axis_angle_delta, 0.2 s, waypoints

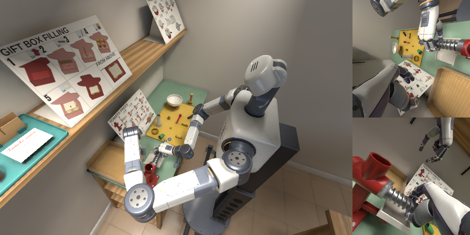R 460 52 934, 44 -1 -90, 90 1 44, 29, tips 13 25 124, 23 69 125, 6 70 125, -10 43 56, -22 42 51. L 599 101 1089, 59 0 -81, 30 93 23, 44, tips 15 -17 124, 23 -76 126, 6 -77 125, -10 -40 66, -21 -39 59. Base. Camera 198 572 1891, 21 -67 -72, -93 -36 6

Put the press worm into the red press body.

right position: 0.0 0.7 0.1; rotation: 0.64 0.21 0.73 0.2; gripper: 1.5; thumb: 0.3 2.7 -0.9; index: -0.1 -1.4 -0.4; middle: 0.0 -1.4 -0.5; ring: 0.0 0.0 0.0; little: 0.0 0.0 0.0
left position: 0.0 0.0 0.0; gripper: 4.5; thumb: 0.0 0.1 0.0; index: 0.0 0.0 0.0; middle: 0.0 -0.1 0.0; ring: 0.0 0.0 0.0; little: 0.0 0.0 0.0
base: 0.0 0.0 0.0
